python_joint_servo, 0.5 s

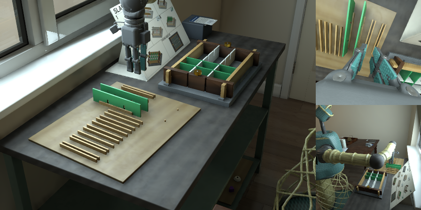R joints 93 34 85 95 93 86 -91, 784 -81 138, -1 0 -100, -48 -88 0, 20. Torso joints 596. Camera 633 1177 754, 5 -85 -52, -100 -6 0
arm.servo_j([1.618, 0.591, 1.479, 1.656, 1.617, 1.507, -1.581])
arm.gripper.move(0.020)
torso.move(0.596)

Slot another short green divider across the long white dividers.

arm.servo_j([1.592, 0.496, 1.460, 1.511, 1.598, 1.471, -1.622])
